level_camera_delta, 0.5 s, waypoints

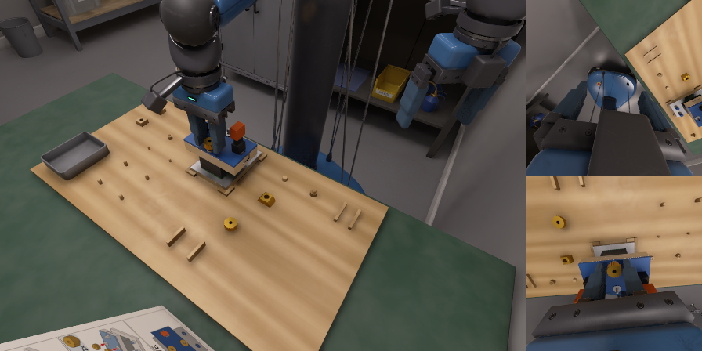R -96 371 420, 0 100 0, -87 0 50, 33. L 284 279 384, 0 100 0, -100 0 -10, 94. Base. Camera 481, 1 74 67, 100 -2 0

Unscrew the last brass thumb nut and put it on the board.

R500500500500624500500 L500500500 B500500500
